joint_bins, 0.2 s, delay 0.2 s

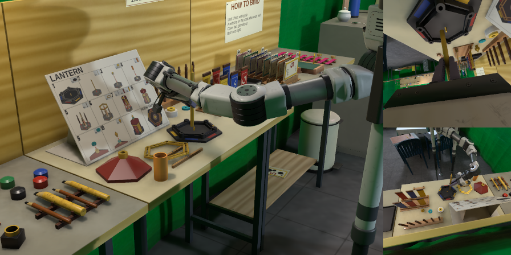R joints -70 77 81 66 -123 -81 78, 805 230 121, 26 -72 -64, 94 35 0, 11. Torso joints 675. Base. Camera -519 1081 677, 78 -50 -38, -54 -84 0

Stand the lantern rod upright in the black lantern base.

132 128 127 127 129 130 126 0 128 128 128 128
